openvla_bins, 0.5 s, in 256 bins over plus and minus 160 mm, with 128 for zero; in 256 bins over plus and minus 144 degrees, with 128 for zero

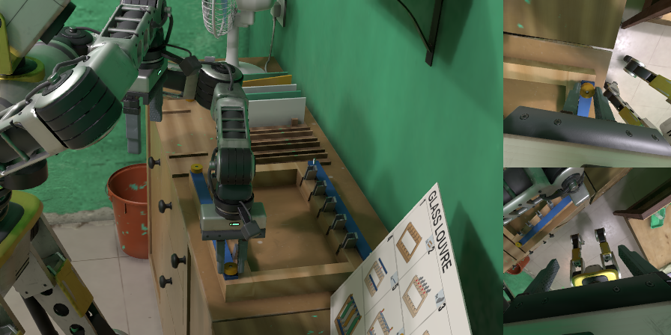R -177 -63 1328, -5 87 50, -18 48 -86, 110. L -38 177 1443, -5 86 50, -99 3 -15, 25. Base. Camera 941, 5 -87 -50

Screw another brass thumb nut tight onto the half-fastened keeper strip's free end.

128 128 128 128 128 128 255 128 126 127 128 128 128 93 128 128 128
